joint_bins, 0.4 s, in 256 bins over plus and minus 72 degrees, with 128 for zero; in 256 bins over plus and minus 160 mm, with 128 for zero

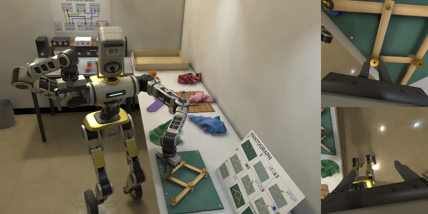R joints 157 50 -115 94 -46 115 -135, 330 -268 421, 0 0 -100, 0 -100 0, 110. L joints 83 17 -86 65 -97 89 -23, 549 96 57, 0 0 -100, 94 35 0, 22. Torso joints 335. Base. Camera 1346 -440 999, -74 44 -51, 49 87 5

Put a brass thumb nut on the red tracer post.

128 128 128 128 128 128 128 255 129 128 126 127 130 127 41 1 128 128 128 128
